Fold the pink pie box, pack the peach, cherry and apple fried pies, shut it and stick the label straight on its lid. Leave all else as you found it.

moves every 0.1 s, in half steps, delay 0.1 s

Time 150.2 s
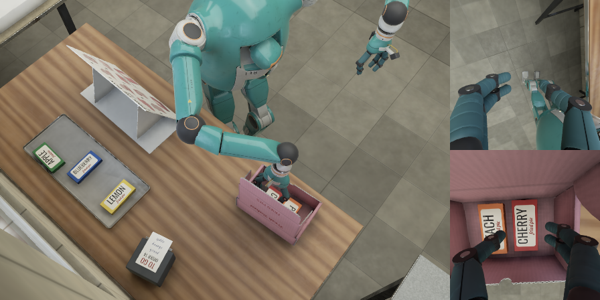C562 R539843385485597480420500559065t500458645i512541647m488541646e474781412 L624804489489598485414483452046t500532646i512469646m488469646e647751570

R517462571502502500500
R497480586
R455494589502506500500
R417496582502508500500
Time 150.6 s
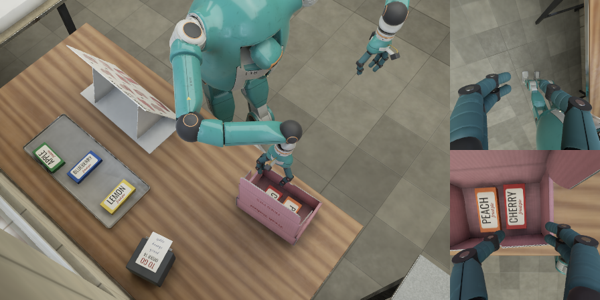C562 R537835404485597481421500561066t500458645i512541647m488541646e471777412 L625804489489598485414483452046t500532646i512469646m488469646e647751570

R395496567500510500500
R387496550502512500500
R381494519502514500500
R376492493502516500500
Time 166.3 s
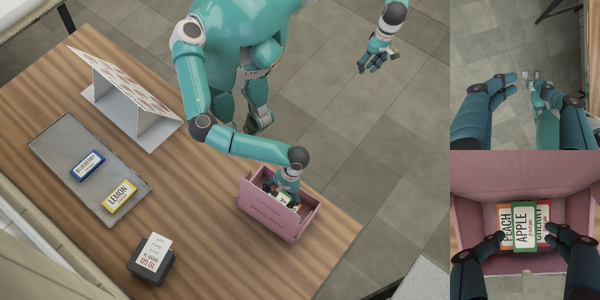C562 R547839381486597481419500559066t500458645i512540647m488541646e483780414 L624803487488598484414482451025t500522645i512479647m488479647e647752569

R518448585501478494500 L479478441488494502500
R510450580501466490500 L479478443490494503500
R502446567502450484500 L479478443490494503500
R493444556504436480500 L479478441487494504500
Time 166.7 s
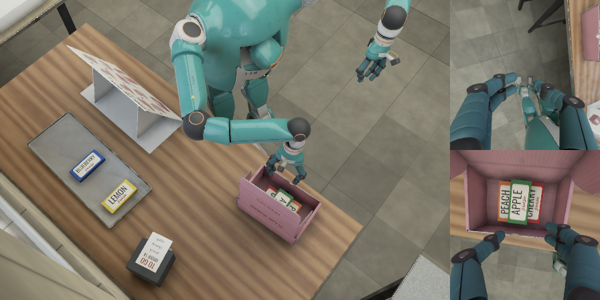C562 R550827398495597478410505543066t500458645i512540647m488541646e478775412 L620799475487596476417477450025t500522645i512479647m488479647e649754559

R486444547504430480500 L479478439487494504500
R484442544503426478500 L479478441490492503500
R485442542503426478500 L479478443490492503500
R485442542503426478500 L483484456492496503500
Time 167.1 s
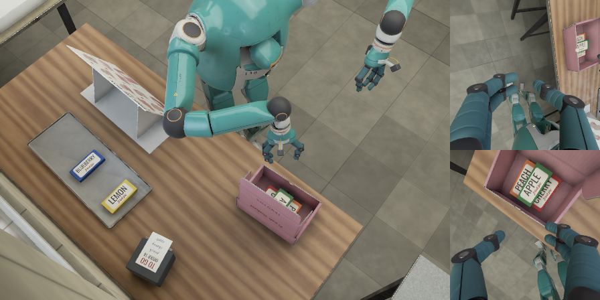C562 R548815409519597483402519495066t500458645i512540647m488541646e463771412 L616794462486594468420470448025t500522645i512479647m488479647e650755549

R485444542503426478500
R490458531502444482500 L500498498498500500500
R496480514501474492500
L500502500
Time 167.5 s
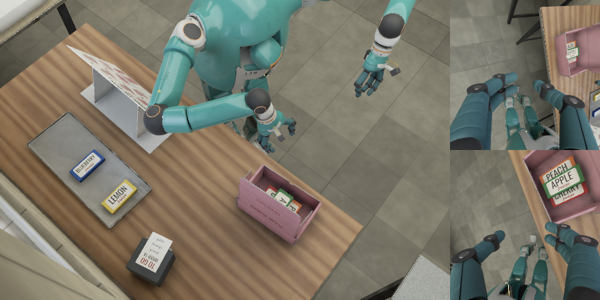C562 R545803418539592499421533449066t500458645i512541647m488541646e451769414 L614792456485592464422467447025t500522645i512479647m488479647e650755544

hold
hold
B500501499
B501503496
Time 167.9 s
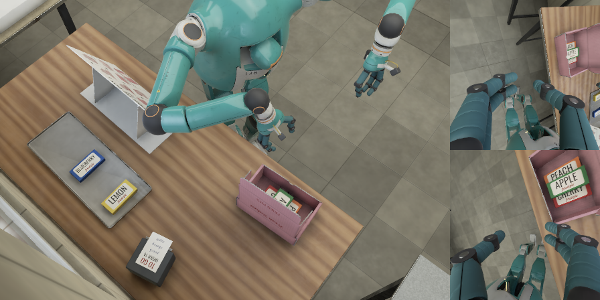C562 R545803418539592500422533447066t500458645i512541647m488541646e450769414 L614792456486592464422467447025t500522645i512479647m488479647e650755544

B502506492
B503509488
B503511484
B504514479
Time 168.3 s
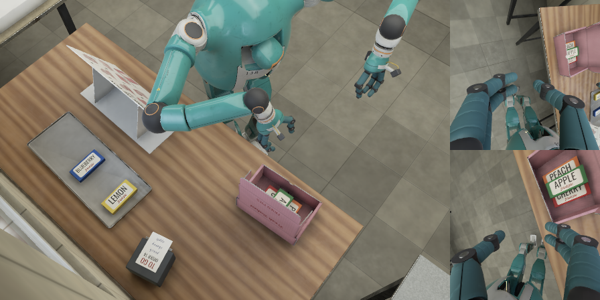C562 R545803418539592500421533448066t500458645i512541647m488541646e450769416 L614792455485592464420467449025t500522645i512479647m488479647e652755542

B505517476
B507520472
B508522469
B508524465
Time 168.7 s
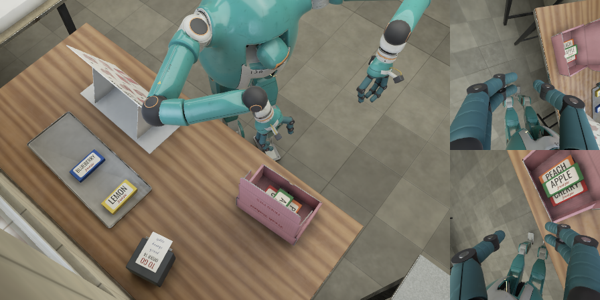C562 R544802418539592496417533455066t500458645i512541647m488541646e449769424 L616792448482592466416467456025t500522645i512479647m488479647e663755531

B508526462
B509528459
B510530457
B511532454
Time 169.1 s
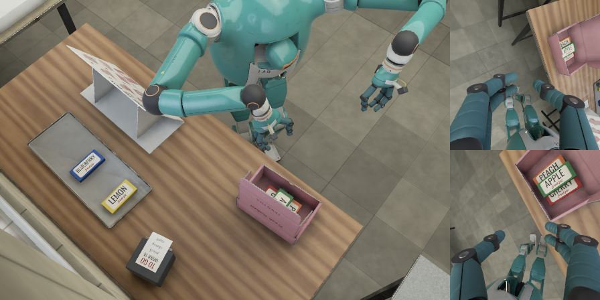C562 R542802417538592492413533464066t500458645i512541647m488541646e449769432 L617792441479592468412467465025t500522645i512479647m488479647e671755519

L502500498 B512534452
B513536449
B513536448
B513537446
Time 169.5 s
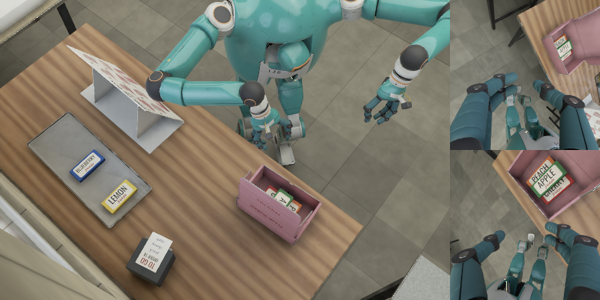C562 R541803417537592487409533477066t500458645i512541647m488541646e451769445 L619792429474592471408467478025t500522645i512479647m488479647e683755499

B513538445
B513539444
B514539444
B514539444
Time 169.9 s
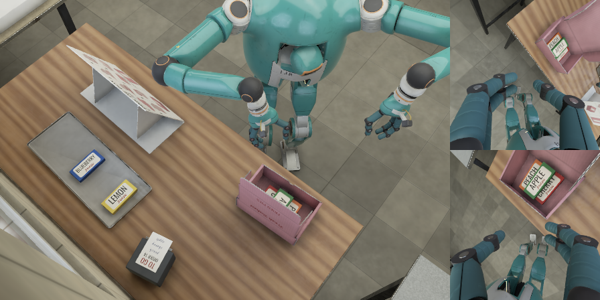C562 R539803417534592481406533492066t500458645i512541647m488541646e454769460 L617792416470592476406467493025t500522645i512479647m488479647e692755475

B514539444
B514539444
B514539444
B513538446
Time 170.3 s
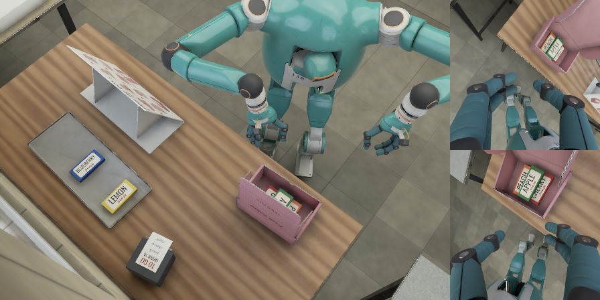C562 R536803417530592475406533510066t500458645i512541647m488541646e463769477 L613792401466592482406467511025t500522645i512479647m488479647e698755441

B513537447
B512535448
B512535449
B511533452
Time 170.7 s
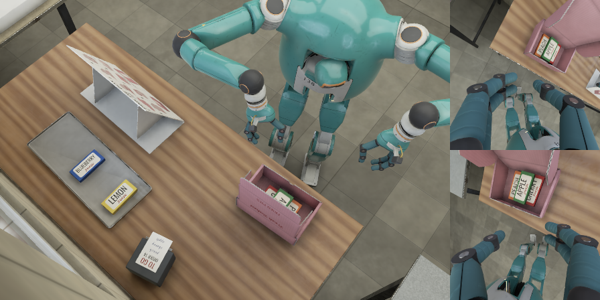C562 R535803417526592471409533523066t500458645i512541647m488541646e469769485 L609792391463592487409467524025t500522645i512479647m488479647e699755422

B511532455
B510530458
B510528460
B509526462
